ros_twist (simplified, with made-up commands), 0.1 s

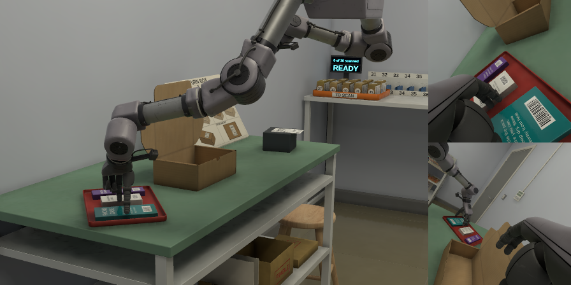R 358 -200 1168, 18 33 -93, 44 82 38, 74, tips 15 2 124, 25 91 126, 5 91 125, -11 40 66, -27 38 60. L 453 419 889, 0 0 -100, -62 79 0, 93, tips 15 7 124, 25 -101 125, 5 -100 125, -11 -40 66, -27 -38 59. Base. Camera -424 1730 1379, 42 -89 -21, -90 -43 0

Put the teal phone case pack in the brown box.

right_twist: {linear: {x: 0.000, y: 0.000, z: 0.000}, angular: {x: 0.00, y: 0.00, z: 0.00}}
right_gripper: {position: 0.074}
right_thumb: {thumb_x: 0.000, thumb_y: 0.000, thumb_z: 0.000}
right_index: {index_x: 0.000, index_y: 0.000, index_z: 0.000}
right_middle: {middle_x: 0.000, middle_y: 0.000, middle_z: 0.000}
right_ring: {ring_x: 0.000, ring_y: 0.000, ring_z: 0.000}
right_little: {little_x: 0.000, little_y: 0.000, little_z: 0.000}
left_twist: {linear: {x: 0.001, y: -0.004, z: -0.020}, angular: {x: 0.00, y: 0.00, z: 0.00}}
left_gripper: {position: 0.093}
left_thumb: {thumb_x: 0.000, thumb_y: 0.000, thumb_z: 0.000}
left_index: {index_x: 0.000, index_y: 0.000, index_z: 0.000}
left_middle: {middle_x: 0.000, middle_y: 0.000, middle_z: 0.000}
left_ring: {ring_x: 0.000, ring_y: 0.000, ring_z: 0.000}
left_little: {little_x: 0.000, little_y: 0.000, little_z: 0.000}
cmd_vel: {linear: {x: 0.000, y: 0.000}, angular: {z: 0.00}}
